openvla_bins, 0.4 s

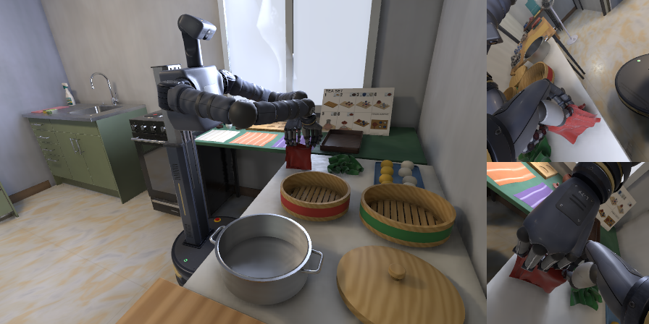R 301 -79 1148, 8 92 39, 49 -38 79, 0, tips 15 43 122, 20 58 125, 4 57 125, -12 53 122, -28 55 109. L 226 -91 1192, 8 91 40, 48 -38 79, 0, tips 15 -45 122, 22 -58 125, 3 -57 125, -13 -53 122, -28 -54 109. Base. Camera 521, -8 -92 -39

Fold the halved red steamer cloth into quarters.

122 117 116 128 128 128 0 128 128 128 128 128 128 128 128 128 128 128 128 128 128 128 122 117 115 128 128 128 0 128 128 128 128 129 127 128 128 128 128 129 128 128 128 128 128 128 128
